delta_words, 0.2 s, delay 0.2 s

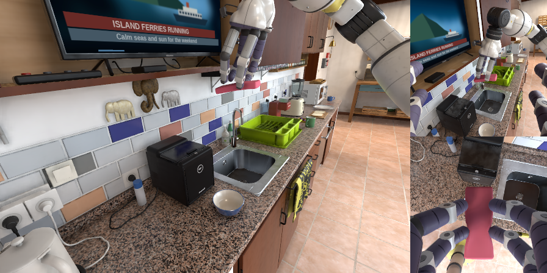R 104 55 669, -27 95 17, 48 -2 88, 38, tips 29 -32 235, 29 31 234, -29 32 234, -29 -31 235. L 7 -143 255, 20 7 98, 97 14 -20, 202, tips 29 117 235, 29 -117 234, -29 -117 234, -29 117 234. Camera 624, -2 37 93, 100 7 0

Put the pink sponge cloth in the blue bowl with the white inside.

R left 2 down 97 near 7 tipnear 1 ccw 3 tipright 1 open 1i500500500m500496499r500505498 L right 0
